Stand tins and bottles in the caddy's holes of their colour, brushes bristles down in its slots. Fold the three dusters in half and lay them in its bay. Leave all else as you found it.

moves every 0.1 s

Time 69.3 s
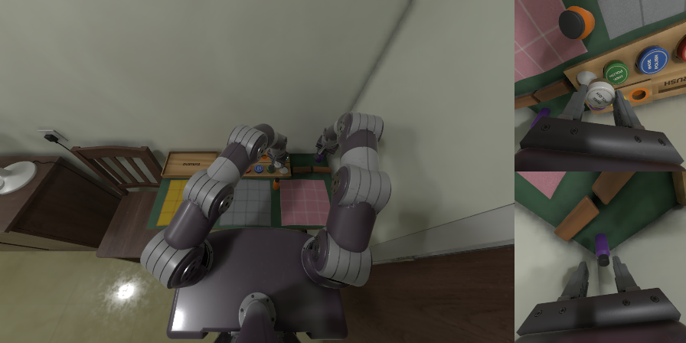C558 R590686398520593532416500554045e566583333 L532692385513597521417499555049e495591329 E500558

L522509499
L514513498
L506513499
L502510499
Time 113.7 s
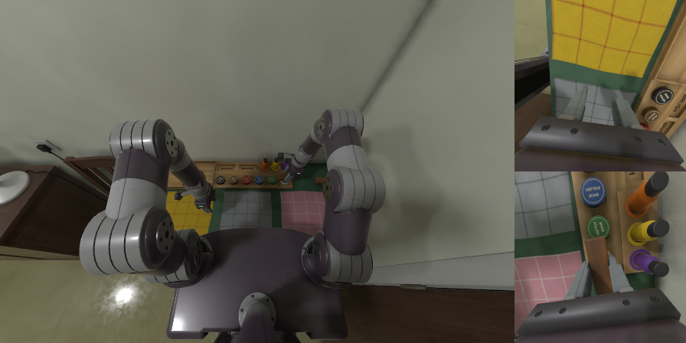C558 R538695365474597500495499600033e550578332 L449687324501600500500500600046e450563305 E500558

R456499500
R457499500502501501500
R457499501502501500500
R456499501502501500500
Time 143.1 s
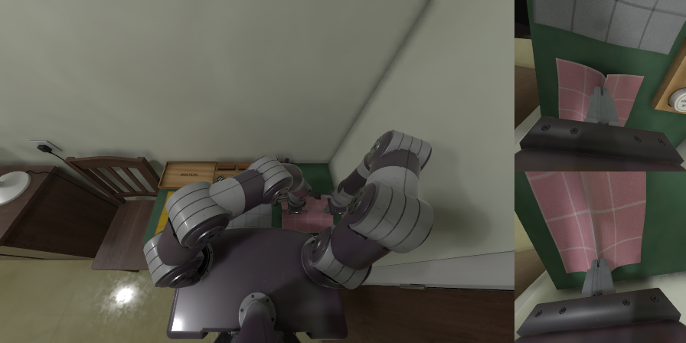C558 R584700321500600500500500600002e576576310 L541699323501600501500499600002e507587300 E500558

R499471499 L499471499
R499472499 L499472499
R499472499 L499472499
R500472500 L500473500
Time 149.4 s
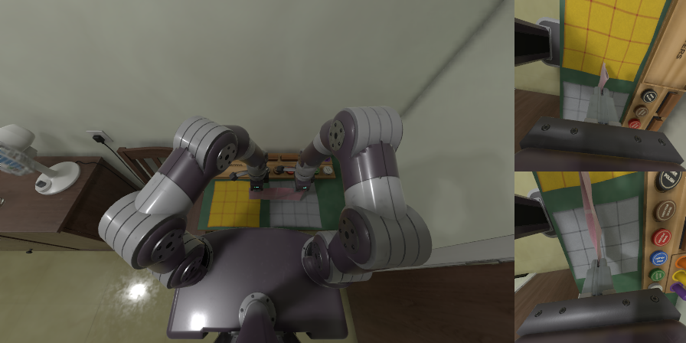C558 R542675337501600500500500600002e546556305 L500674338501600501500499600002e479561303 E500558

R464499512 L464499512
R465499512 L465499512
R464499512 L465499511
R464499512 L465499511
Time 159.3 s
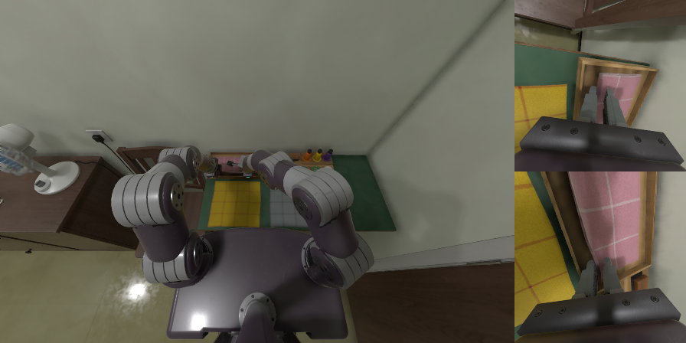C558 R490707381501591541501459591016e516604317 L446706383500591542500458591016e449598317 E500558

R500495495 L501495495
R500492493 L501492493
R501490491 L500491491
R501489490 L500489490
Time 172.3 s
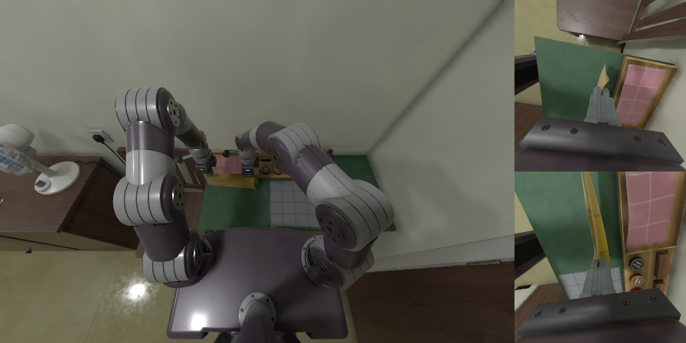C558 R491675356500600499499501600002e520572310 L447674359500600500501500600002e450557320 E500558

R496500535 L495499534
R497500535502500500500 L496500534502500500500
R498500535505501501500e497513518 L498500535504500500500
R499500534509501500500e498510513 L499500534508499501500
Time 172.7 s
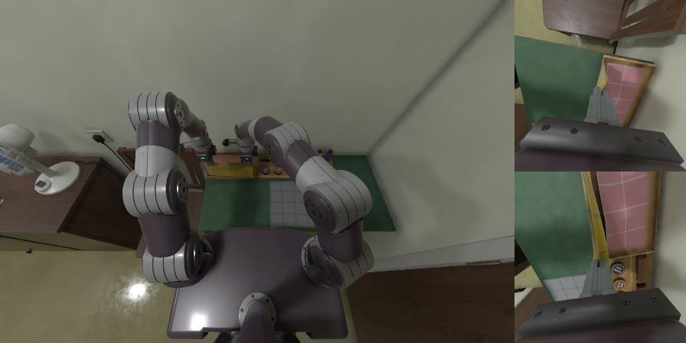C558 R490676372500600503500497600002e519579318 L445674374500600504501496600002e449564326 E500558

R499500535512500500500e498509509 L499500535512499501500
R500500535514500500500 L500500534515500500500
R500500535516500500500 L501500535517500500500
R501500535517500500500 L500500535517500500500
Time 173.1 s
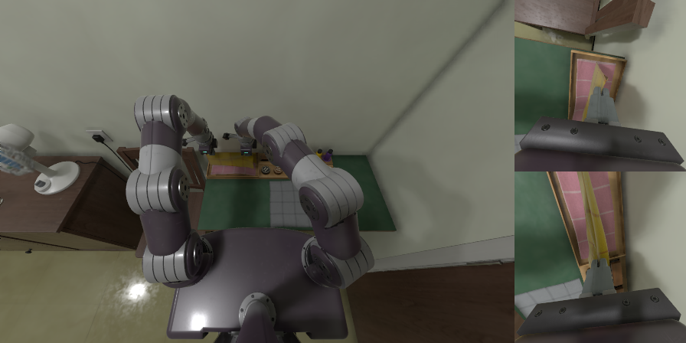C558 R489676388500597524500476597002e518583322 L445674390500597525501475597002e449567329 E500558

R501500535517500500500 L500500534516500500500
R501501532515500500500 L501500532515500500500
R500500529513500500500 L501500529513499500500
R500499523509500500500 L500500523509499500500
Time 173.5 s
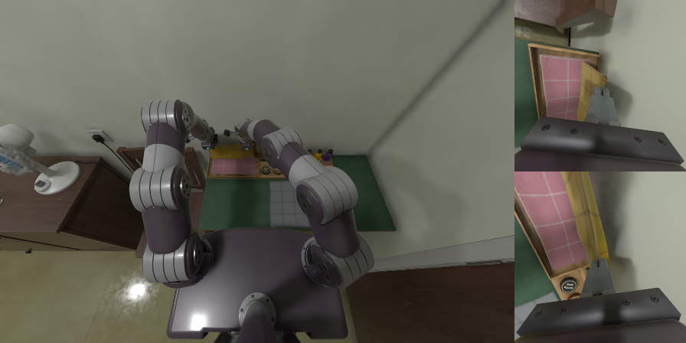C558 R489676401500591542499458591002e517588324 L445675404500590543500457590002e449572331 E500558

R501499517506500500500 L501499517506500501500
R501499511504500500500 L501499510504500501500
R501499505 L501498505502500500500
R501499501
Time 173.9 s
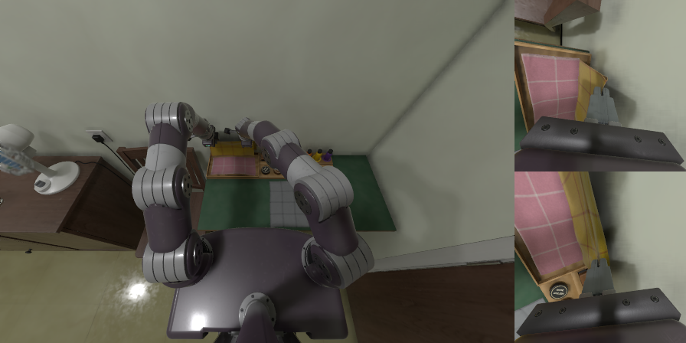C558 R489676406500589546499454589002e517592326 L445675409500588547500453588002e449574333 E500558

R501498499501500500500
hold
hold
hold
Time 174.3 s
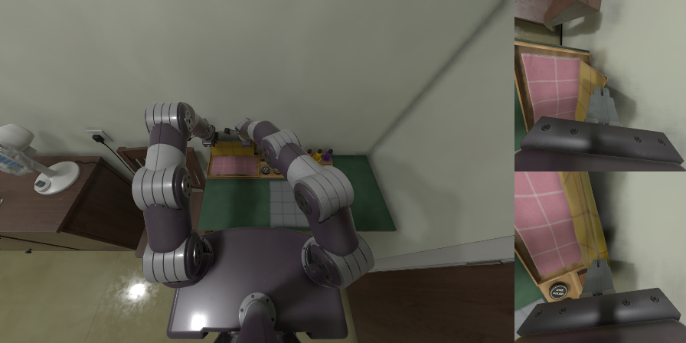C558 R489676406500589546499454589002e517591325 L445675409500588547500453588002e449575333 E500558

hold
hold
R501498499
hold
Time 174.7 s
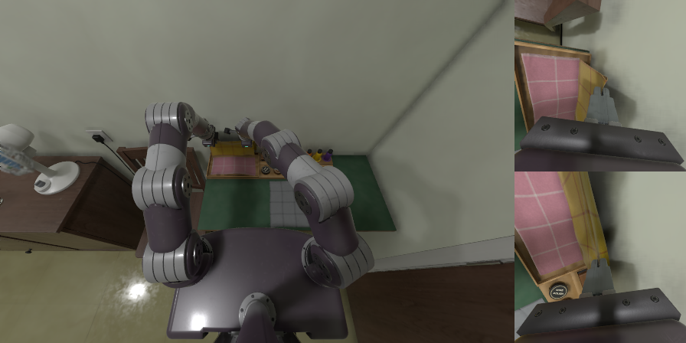C558 R489676406500589546499454589002e517591325 L445675409500588547500453588002e449575333 E500558

hold
hold
hold
hold
R501500499 L500500499
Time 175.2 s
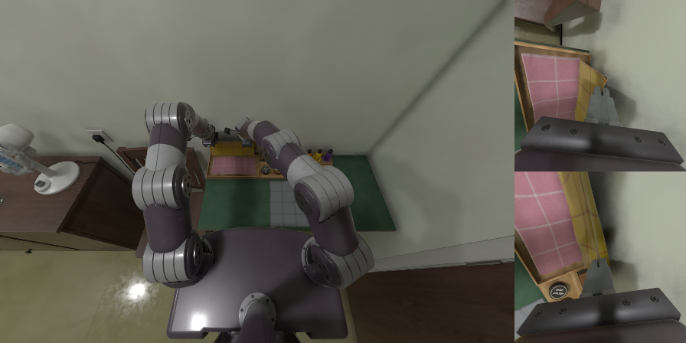C558 R489676406500589546499454589002e517591325 L445675409500588547500453588002e449575333 E500558

R501501499 L500501500
R501502501 L501502501
R501504502 L501504501501500500500
R501507502501501500500 L500507502
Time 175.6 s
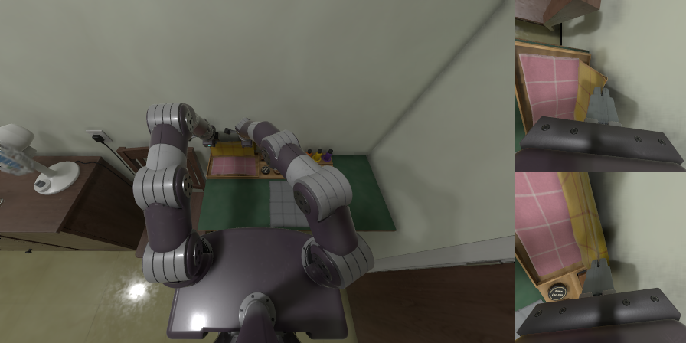C558 R489677407500589546499454589002e517593326 L445676409500588547500453588002e449576333 E500558

R501509501 L500509501
R500509499 L500509498501500500500
R501509496501500501500 L500509495
R501508493502500501500 L501508493501500500500
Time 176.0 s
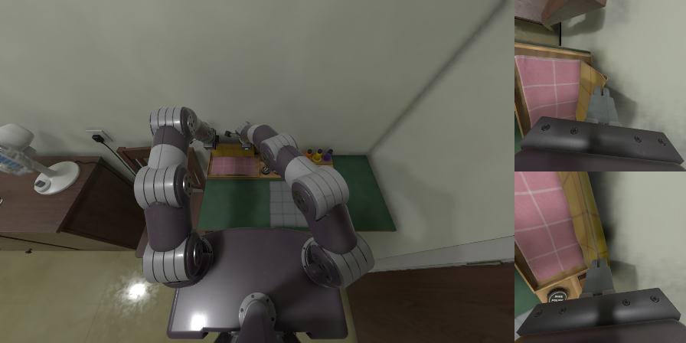C558 R489682407500588547500453588002e517596326 L445681409500588548500452588002e449579334 E500558

R501508491 L501507491501500500500
R501507490 L501506491
R501507490501500500500 L500507490501500500500
R501507491 L500507490
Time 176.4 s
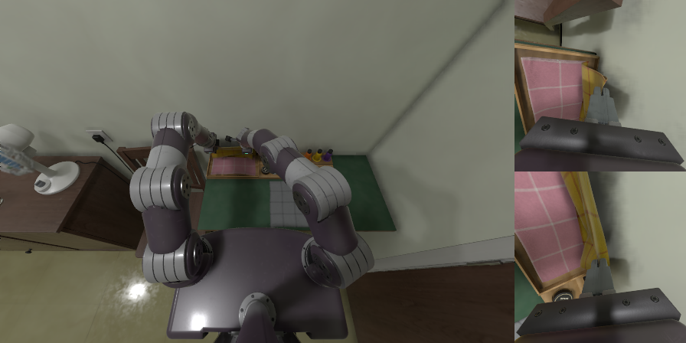C558 R489686403500587549500451587002e517597324 L445685406500587549500451587002e449582332 E500558

R501507490501501500500 L500506489501500500500
R500506490 L500505490
R500505490501500500500 L501505490501500500500
R501505492 L501505491
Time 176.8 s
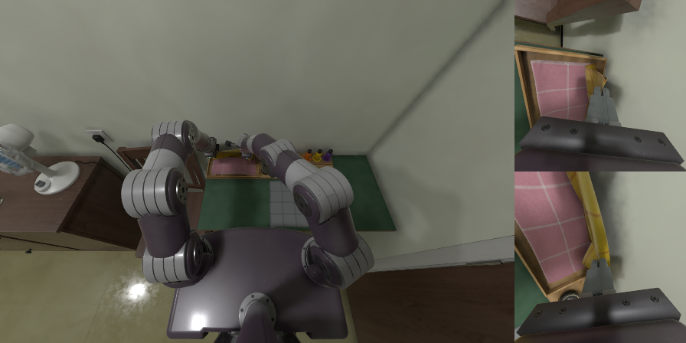C558 R489689399500587550501450587002e516598322 L445688402500587550500450587002e449585328 E500558

R502504494 L501504493
R501502496 L500502495
R501500497
R501499498
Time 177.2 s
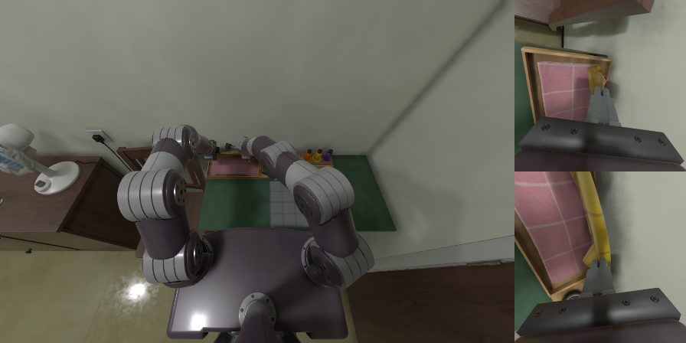C558 R489691398500587550501450587002e516598321 L445689400500587550500450587002e449587326 E500558

hold
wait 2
R501499498 L501499498
R501499497 L501499496
R501500494 L501500494
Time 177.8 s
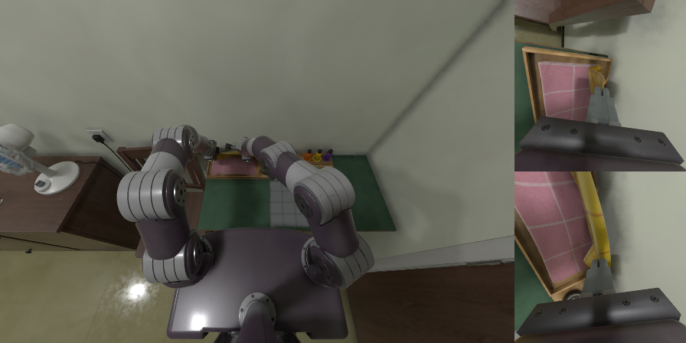C558 R489691397500587550501450587002e516598321 L445689400500587550500450587002e449587325 E500558

R501501491 L501500491
R501501489 L501501488
R501502486499500500500 L501502486499500500500
R500502485 L500503486
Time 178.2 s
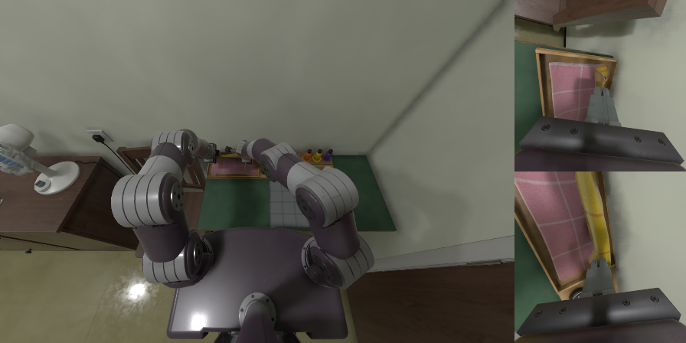C558 R489692393500587549501451587002e517597319 L445690395500587550500450587002e449587322 E500558

R500504486499500500500 L500504485
R501505487 L501505486499500501500
R501507487499500500500 L501507487
R500509489499500500500 L501509488499500500500
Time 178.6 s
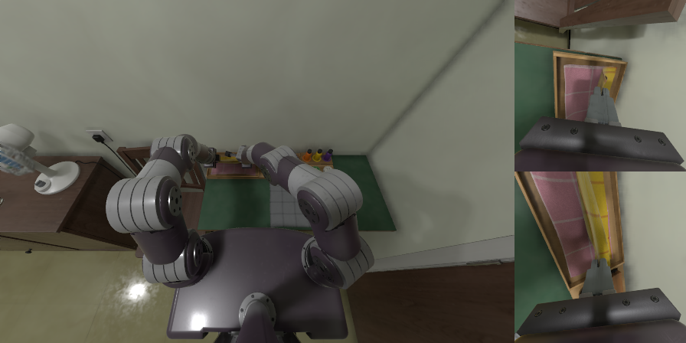C558 R489694387500588548501452588002e516597316 L445693390500587548500452587002e449589318 E500558

R500511489499500499500 L501510489499500500500
R501511490499500500500e501511495 L501510490499500500500e500504500
R501510491499500500500 L501510490499500500500
R501510492499500500500 L501510491499500500500
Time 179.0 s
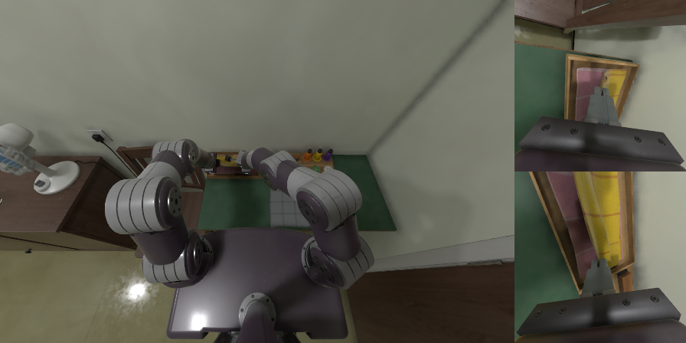C558 R489699383501589546500454589002e516601314 L445698386500588547500453588002e449591317 E500558

R501510492 L501510492
R500509494 L500509493
R500507495 L500507495500500500500
R501504496 L501504496
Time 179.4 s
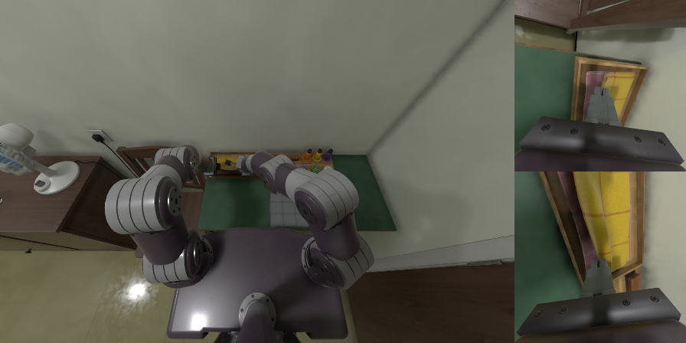C558 R489703381501589546500454589002e516604313 L445702383500589546500454589002e449595315 E500558

R501502497
L501500499
hold
hold
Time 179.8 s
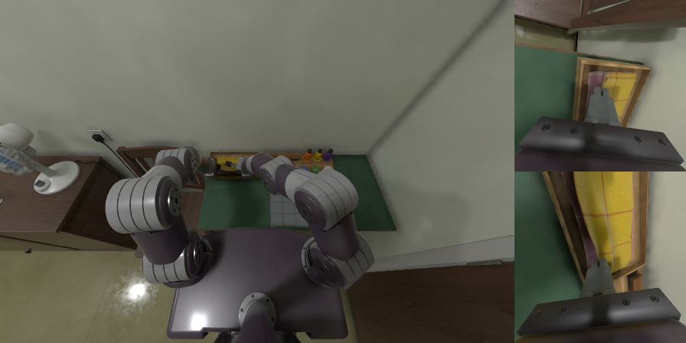C558 R489704380500589546500454589002e516604313 L445703383500589546500454589002e449596315 E500558

hold
hold
L501498499
hold
L501498499
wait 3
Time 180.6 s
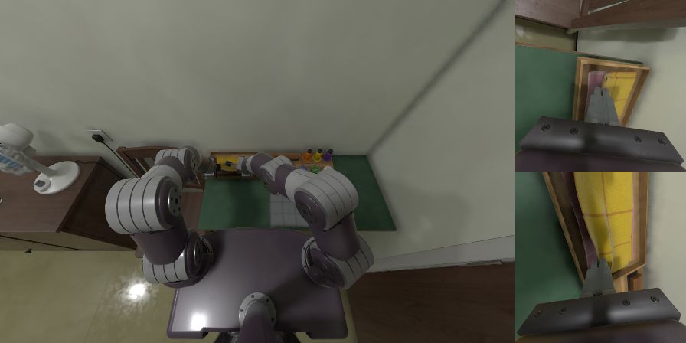C558 R489704380500589546500454589002e516604313 L445702383500589546500454589002e449596315 E500558

R501500499499500500500 L500500498499500500500
R501502498 L500502498
R500503498498500500500e501505501 L500504498498500500500
R500504498497500501500 L500504497498500501500
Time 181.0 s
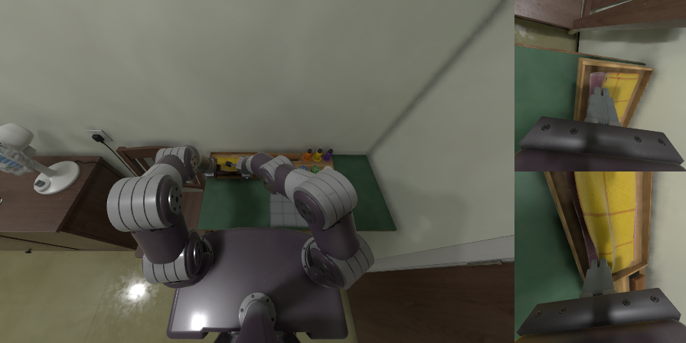C558 R489705380501590544500456590002e516605314 L445704382500590544500456590002e449596317 E500558

R501504498 L500503497498500501500
R501502498499500500514 L501502499498500500514
R501499501499500500500 L501500502
R501497504 L500497504
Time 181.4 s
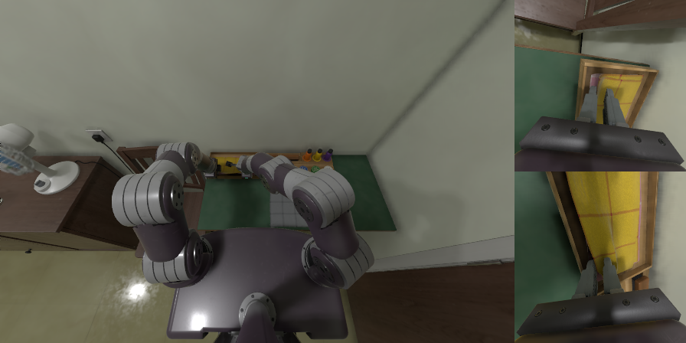C558 R489706380500591542500458591016e516605315 L445705382500591542500458591016e449595320 E500558

R501497503
L501498500
R501497497 L501497498
R500495495 L501495495
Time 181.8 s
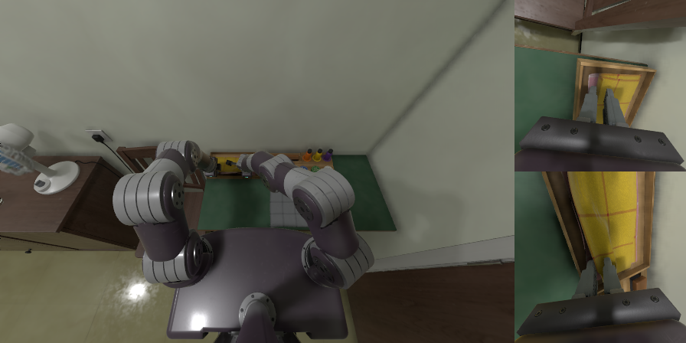C558 R489706381500591542500458591016e516605315 L445705383500591542500458591016e449594320 E500558

R500493493 L501492493
R501490492 L501490491
R501489490 L501489490
R501489489 L500489489
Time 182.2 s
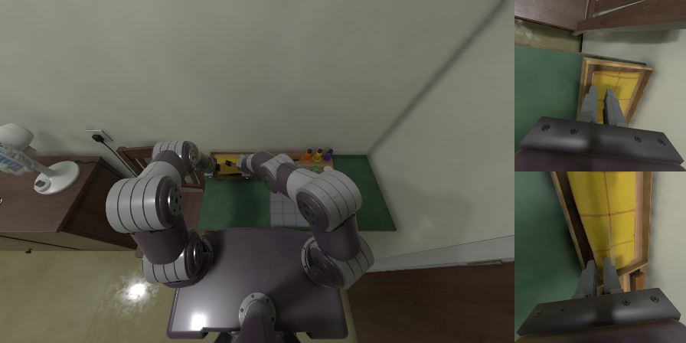C558 R489702378500591542500458591016e517601312 L445701380500591542501458591016e449591317 E500558

R500489490 L500489490
R500490491 L501491491
R501494495 L501495495
hold
